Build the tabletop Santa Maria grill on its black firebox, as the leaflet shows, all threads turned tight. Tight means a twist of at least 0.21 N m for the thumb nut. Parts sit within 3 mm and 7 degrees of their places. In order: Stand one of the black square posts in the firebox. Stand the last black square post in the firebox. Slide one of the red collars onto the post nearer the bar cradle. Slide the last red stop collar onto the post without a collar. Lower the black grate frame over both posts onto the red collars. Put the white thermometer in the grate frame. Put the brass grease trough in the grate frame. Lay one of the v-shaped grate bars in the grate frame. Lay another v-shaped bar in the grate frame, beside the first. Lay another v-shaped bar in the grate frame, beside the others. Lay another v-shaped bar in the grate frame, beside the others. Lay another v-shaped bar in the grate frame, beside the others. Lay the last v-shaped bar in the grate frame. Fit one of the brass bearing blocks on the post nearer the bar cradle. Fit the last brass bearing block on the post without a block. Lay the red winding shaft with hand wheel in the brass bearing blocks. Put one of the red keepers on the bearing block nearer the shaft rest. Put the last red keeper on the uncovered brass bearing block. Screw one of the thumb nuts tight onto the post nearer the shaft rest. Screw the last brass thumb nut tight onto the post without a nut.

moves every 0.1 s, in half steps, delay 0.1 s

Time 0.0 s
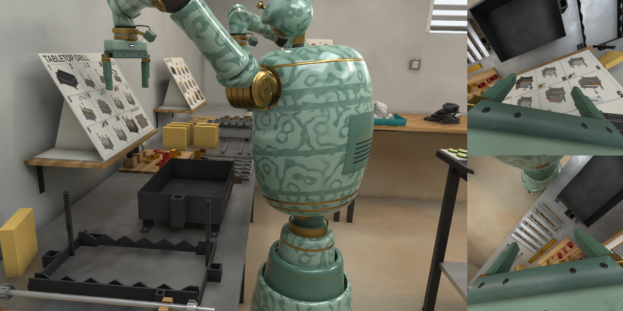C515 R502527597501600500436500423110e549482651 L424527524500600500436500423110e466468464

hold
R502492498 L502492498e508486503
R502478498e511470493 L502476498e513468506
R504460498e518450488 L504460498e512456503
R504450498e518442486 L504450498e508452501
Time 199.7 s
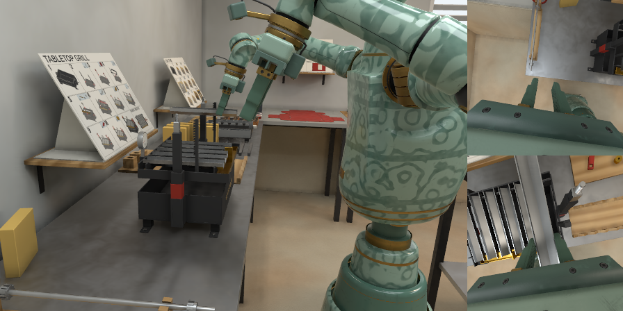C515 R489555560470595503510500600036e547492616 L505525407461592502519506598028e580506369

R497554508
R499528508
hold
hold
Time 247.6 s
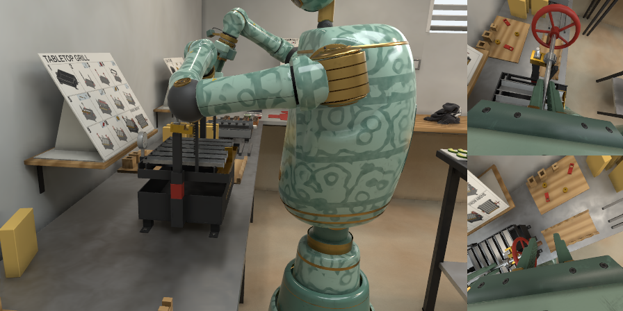C515 R480525614464593503534510594034e559504636 L479543562506572569600500491010e476526456

L501506494
L501504492
L499508492
L500516494496500500500
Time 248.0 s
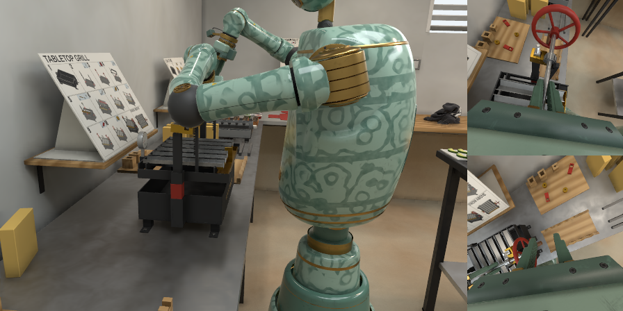C515 R480525614464593503534510594034e559504636 L479544561506571570600500491010e476528454

L500520498
L500524500494498500500
L498528500
L498532500
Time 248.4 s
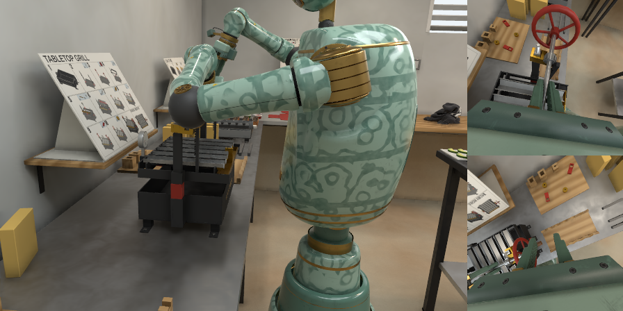C515 R480524613464593504534510594034e559504636 L479544561506571570600501491010e476528454

hold
hold
L496528502494498499500
L496524502
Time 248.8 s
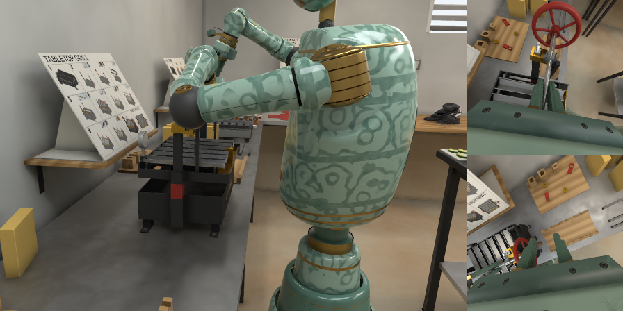C515 R480525613464593504534510594034e559504636 L479545561506572570600500491010e476528454

L496522502494498500500
hold
hold
L496520500
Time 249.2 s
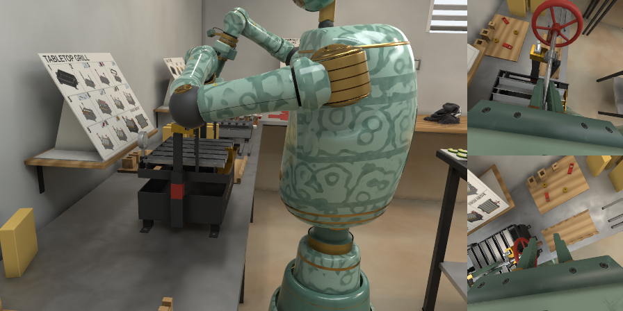C515 R480524613464593504534510594034e559504636 L479546561506572569600500491010e476528455

L496514500
L498502500
L498490500
L502478500
L504468498
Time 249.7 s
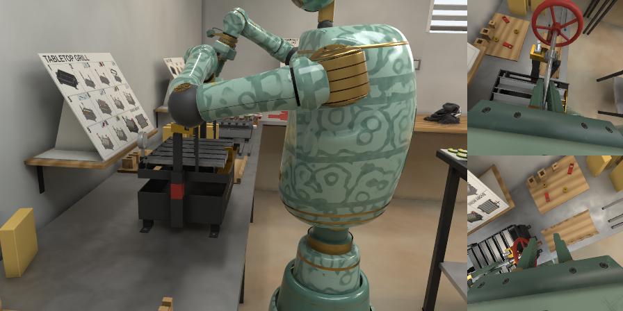C515 R480525614464593503534510594034e559504636 L479545561506574567600500492010e476525456

L504466498
L501476494
L497490488
L495504488504500500500
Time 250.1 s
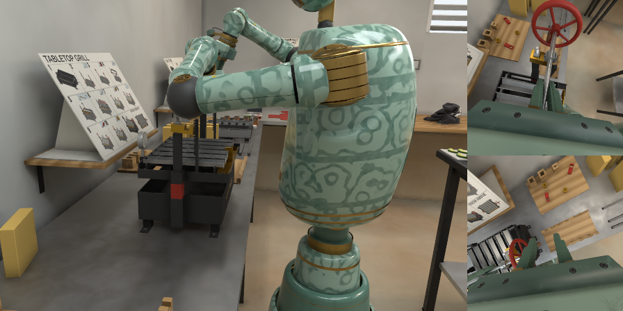C515 R480524614464593503534510594034e559504636 L479540560506574567600500492010e475523455

L497512492506500500500
L502514498506500500500
L504512500506500500500
L502508496
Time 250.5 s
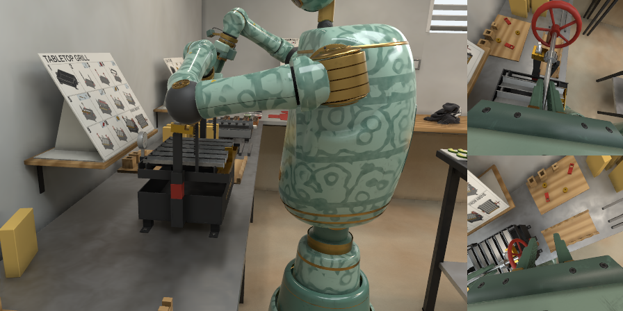C515 R480525614464593503534510594034e559504636 L478543559506572569600500492010e475527453

L499504490
L499504490
L501510494500500500500
L502512500498500500500
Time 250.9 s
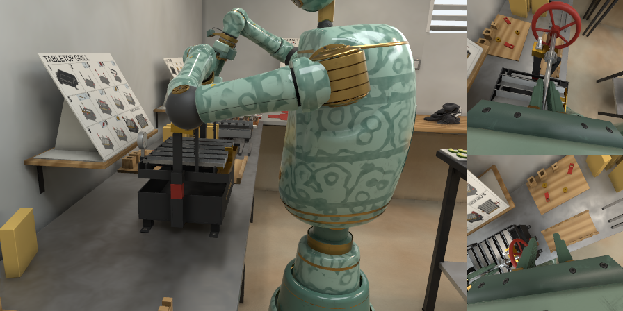C515 R480525614464593503534510594034e559504636 L478545558506572569600500492010e476528451

L502510504498500500500
L502506502
L500506500
L500504498
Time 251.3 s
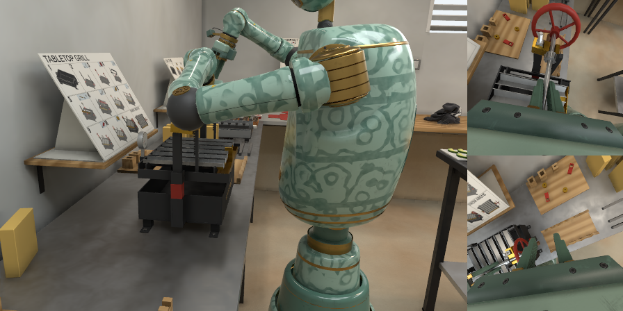C515 R480525614464593503534510594034e559504636 L478548559506573568600500492010e476529452

hold
L502502498498500500500
hold
hold
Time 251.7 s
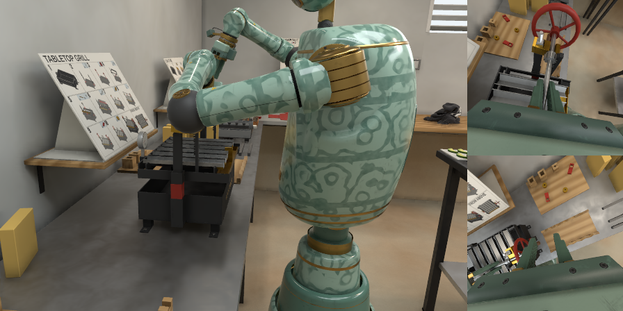C515 R480525614464593503534510594034e559504636 L478548559506572569600500491010e476530452

L500500500496500500518
hold
hold
hold
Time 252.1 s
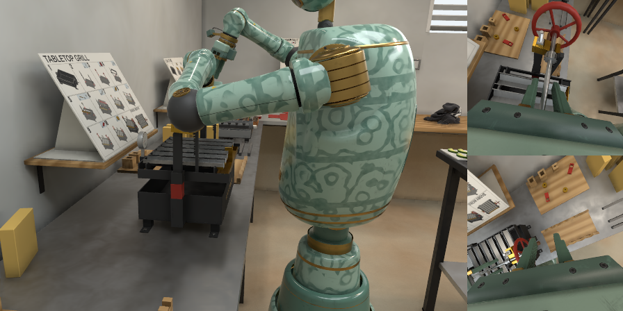C515 R480525614464593503534510594034e559504636 L478548559506573568600500491028e476529452

hold
hold
hold
hold
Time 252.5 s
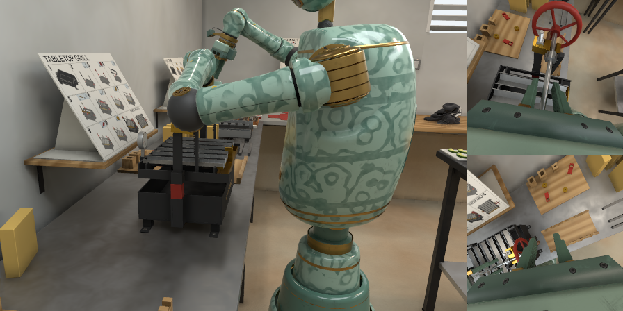C515 R480525614464593503534510594034e559504636 L478548559506573568600500491028e476529452

L502496496
L500480482
L497462462500498500500
L493454438498494500500
